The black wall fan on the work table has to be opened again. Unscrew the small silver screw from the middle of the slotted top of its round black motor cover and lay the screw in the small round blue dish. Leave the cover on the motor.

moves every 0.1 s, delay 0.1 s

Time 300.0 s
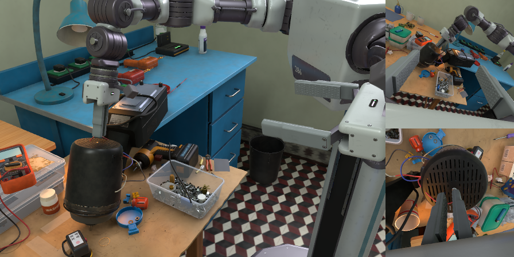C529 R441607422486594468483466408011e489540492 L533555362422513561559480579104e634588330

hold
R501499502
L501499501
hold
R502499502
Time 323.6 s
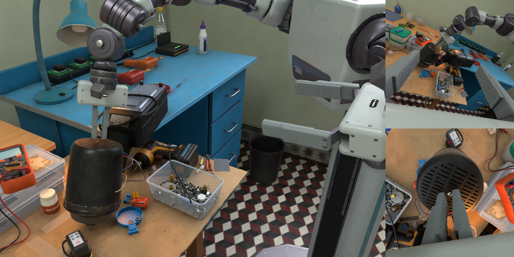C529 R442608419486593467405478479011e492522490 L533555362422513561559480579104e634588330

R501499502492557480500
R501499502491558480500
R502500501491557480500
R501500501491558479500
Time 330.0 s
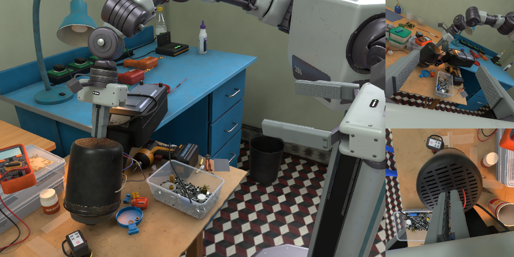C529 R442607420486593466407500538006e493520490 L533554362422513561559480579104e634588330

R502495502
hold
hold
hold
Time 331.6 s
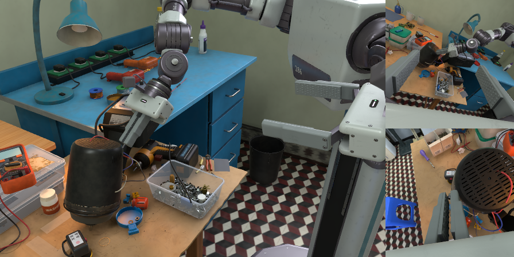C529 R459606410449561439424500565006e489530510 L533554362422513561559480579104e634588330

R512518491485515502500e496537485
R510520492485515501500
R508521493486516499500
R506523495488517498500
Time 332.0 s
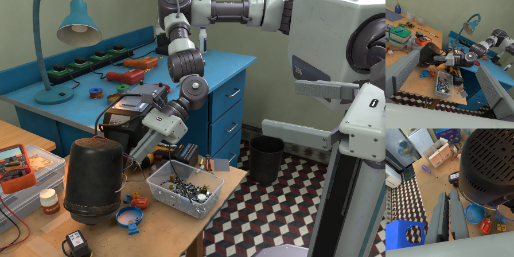C529 R463614406436548440438514578006e487545505 L533555362422513561559480579104e634588330

R504522496489518497500
R503523497491518496500
R501523499492518495500
R500523500493519494500
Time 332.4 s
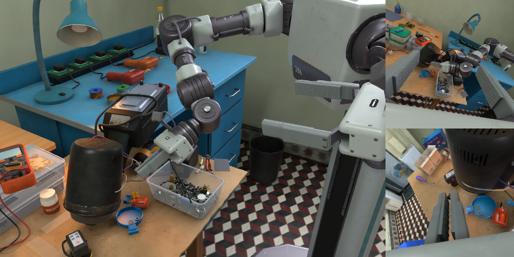C529 R464623404425544451460528587006e489561498 L533554362422513561559480579104e634588330

R499522501495519494500
R499522502497520494500
R498520504498520493500
R499519505499520493500
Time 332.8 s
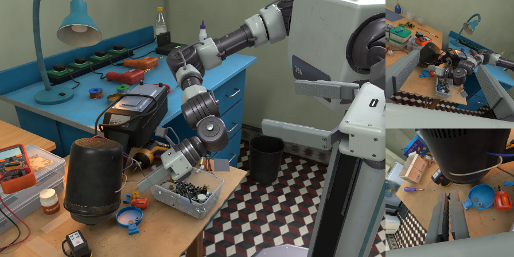C529 R463632404418548469487536592006e495582494 L533554362422513561559480579104e634588330

R499517506500520493500
R499516506501520494500
R498514506503519494500
R499513506504519494500
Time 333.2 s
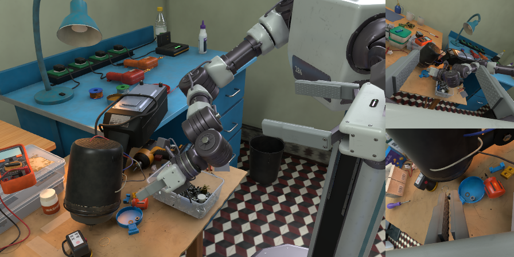C529 R462640406418557495519535592006e507599483 L533554362422513561559480579104e634588330

R500511507504517494500
R501508506503515495500
R500505505503511497500
R500503504503508498500
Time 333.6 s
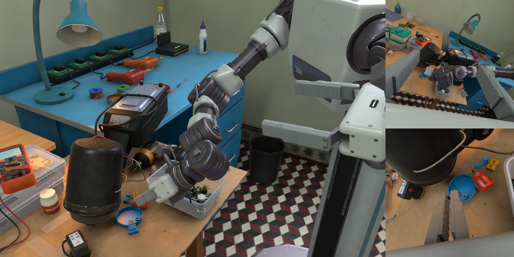C529 R462644408424563515540528587006e513602474 L533555362422513561559480579104e634588330

R501501503
hold
R501499502
hold
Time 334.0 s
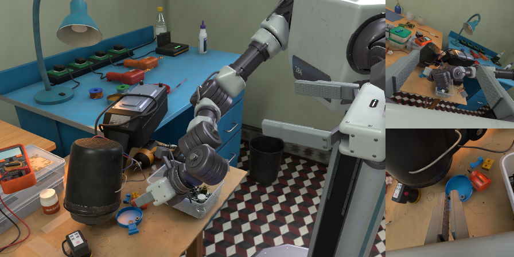C529 R462644408425563519543526586006e513602472 L533554362422513561559480579104e634588330

hold
R497505503499502500500
R493512505499503499500
R488521507498504499500
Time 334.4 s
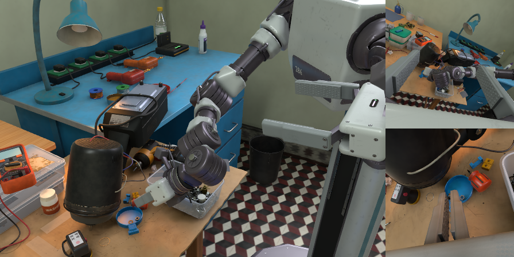C529 R461647409426564520545526585006e513601472 L533554362422513561559480579104e634588330

R486525508498504499500
R487524508498504499500
R490519506498504499500
R493513504
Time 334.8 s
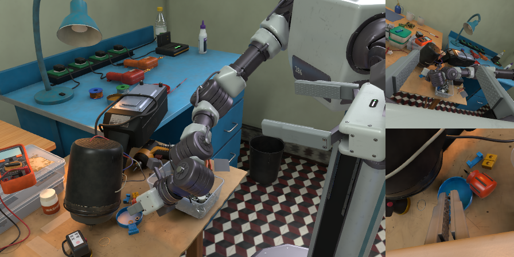C529 R455656411428565523551527582006e514601470 L533554362422513561559480579104e634588330

R496508503499501499500
hold
R500501502
hold
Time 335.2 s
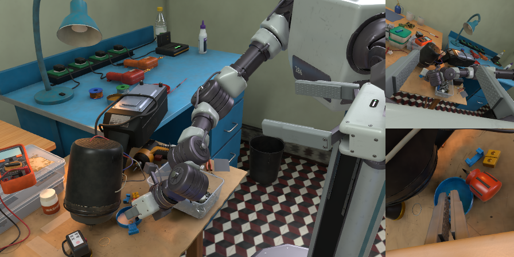C529 R454659412429566523552528581006e514601469 L533554362422513561559480579104e634588330

hold
hold
R501499501500500500511
hold
hold
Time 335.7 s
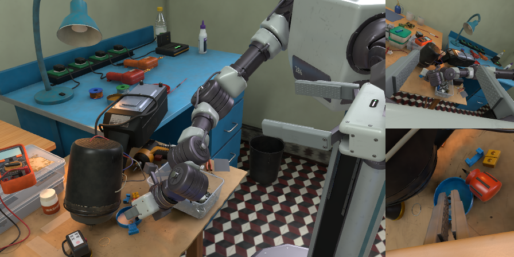C529 R454659412429566523552528581014e514601469 L533554362422513561559480579104e634588330

hold
R502495501
R506488499499500501500
R510479496498499501523
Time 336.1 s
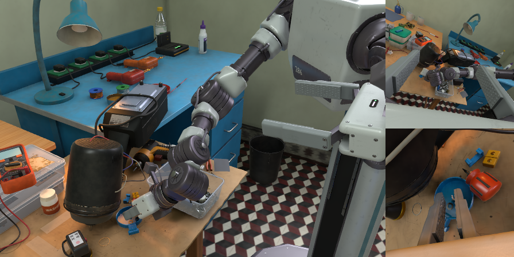C529 R454658412429566523552528581017e514601470 L533555362422513561559480579104e634588330

R514470493497497501500
R515464490497496501500
R515461487496495501500
R512464486496495501500
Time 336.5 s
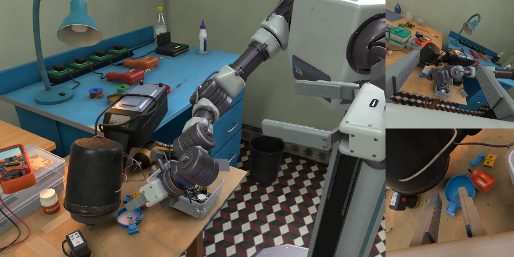C529 R460644407427566516547532582039e513602473 L533554362422513561559480578104e634588330

R509468486496495501500
R507475488496495501500
R505480491497496501500
R503487495498497501500
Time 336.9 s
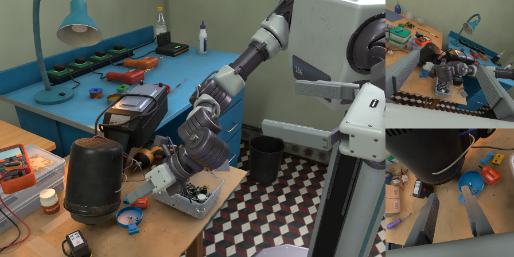C529 R463634402425566508541537583040e513601472 L533555362422513561559480579104e634588330

hold
R501498500
hold
hold
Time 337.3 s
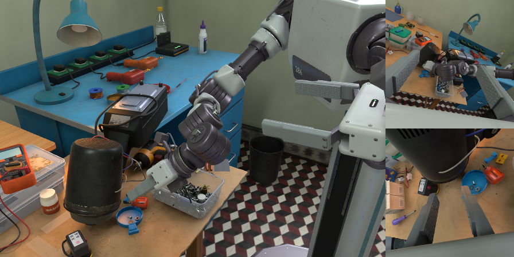C529 R463632401425566506540538584040e513601472 L533554362422513561559480579104e634588330

hold
hold
hold
hold
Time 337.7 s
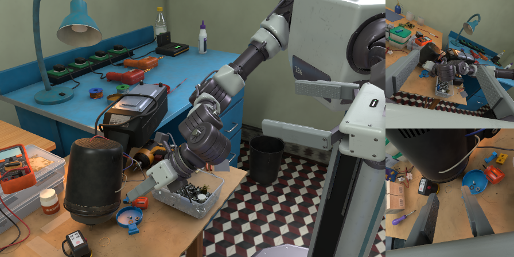C529 R463632401425566506540538584040e513601472 L533554362422513561559480579104e634588330

hold
hold
hold
hold
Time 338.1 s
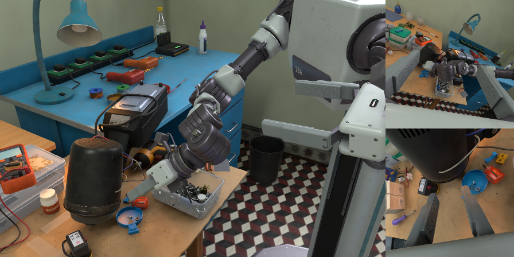C529 R463632401425566506540538584040e513601472 L533554362422513561559480579104e634588330

done
